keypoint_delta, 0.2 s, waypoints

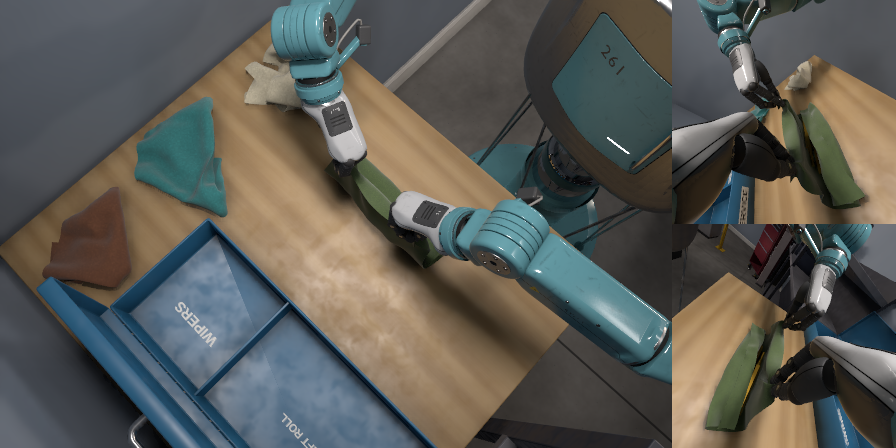R 19 802 349, -1 100 1, 39 1 -92, 0, tips 15 43 125, 24 53 126, 4 43 124. L 120 802 236, 1 100 -1, 84 -1 -54, 0, tips 13 -40 125, 17 -51 125, 4 -44 124. Base. Camera 1773, 1 96 29, 100 -1 0

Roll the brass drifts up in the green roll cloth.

R510501509500500500500500500t502519492i496485494m501497498 L510501508504500498496500502t504478491i502515494m501504498 B500500500
